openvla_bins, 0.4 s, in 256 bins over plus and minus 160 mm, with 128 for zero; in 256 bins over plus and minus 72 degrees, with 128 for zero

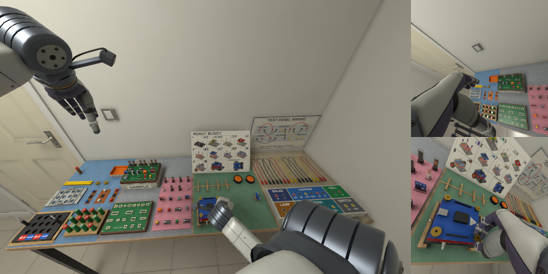R 70 377 676, 0 82 57, 30 -54 79, 9, tips 10 34 124, 24 59 125, 4 56 125, -10 42 56, -22 41 51. L -335 -47 413, 0 82 57, 61 46 -65, 96, tips 15 12 123, 21 -106 124, 4 -106 125, -13 -107 122, -28 -104 102. Base. Camera 787, 0 -82 -57

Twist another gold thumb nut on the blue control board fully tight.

128 127 129 128 88 100 57 131 123 128 128 133 128 129 136 128 128 128 131 128 127 132 128 128 128 128 128 128 255 128 128 128 128 128 128 128 128 128 128 128 128 128 128 128 128 128 128
